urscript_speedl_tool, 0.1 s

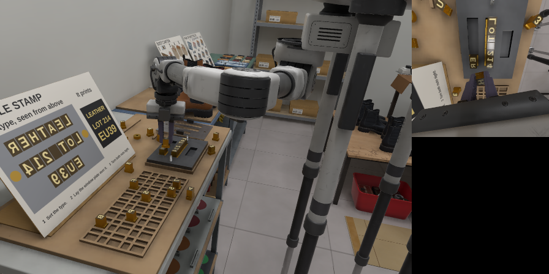R -101 405 854, 1 100 0, 100 -1 -3, 17. Base. Camera 502, 3 42 91, 100 -6 0

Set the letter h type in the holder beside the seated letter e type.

speedl(in_tool([0.154, -0.025, 0.025, 0.04, -0.01, 0.59]), a=5)
rq_move(255)
set_base([0.000, 0.000, 0.00])
